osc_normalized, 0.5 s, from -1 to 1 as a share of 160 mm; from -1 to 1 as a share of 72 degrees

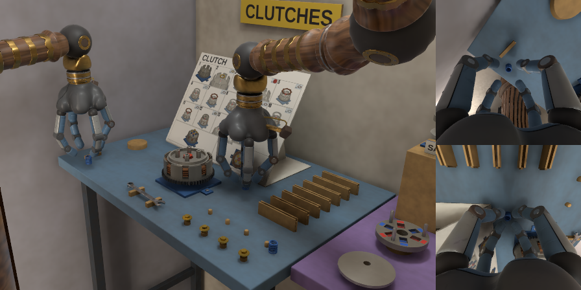R 701 74 856, -1 0 -100, -51 86 1, 28, tips 0 -24 179, 24 0 179, 0 24 178, -24 0 179. L 603 512 871, 0 0 -100, 96 -28 1, 55, tips 0 37 179, 40 0 179, 0 -38 179, -38 0 179. Base. Camera -146 -354 1307, 80 48 -36, 52 -86 1

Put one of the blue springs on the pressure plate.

[-0.002, -0.002, -0.055, 0.000, 0.000, 0.000, 0.71, 0.000, 0.000, 0.000, 0.000, 0.000, 0.000, 0.000, 0.000, 0.000, 0.000, 0.000, 0.000, -0.001, 0.001, -0.142, 0.000, 0.000, 0.000, 0.71, 0.000, -0.050, 0.001, -0.060, 0.000, 0.001, 0.000, 0.060, -0.001, 0.064, 0.000, 0.000, 0.000, 0.000, 0.000]
